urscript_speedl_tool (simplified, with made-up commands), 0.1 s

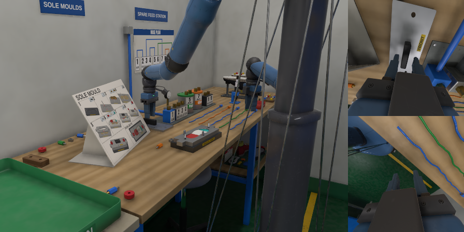R 401 364 1484, 0 100 1, -36 -1 93, 38. L -126 413 1512, 0 100 0, 52 0 85, 37. Base. Camera 477, 0 27 96, 100 -1 0

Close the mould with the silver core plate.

right: speedl(in_tool([0.000, 0.000, 0.000, 0.00, 0.00, 0.00]), a=5)
right: rq_move(153)
left: speedl(in_tool([-0.006, 0.000, 0.083, 0.00, 0.00, 0.00]), a=5)
left: rq_move(155)
set_base([0.000, 0.000, 0.00])
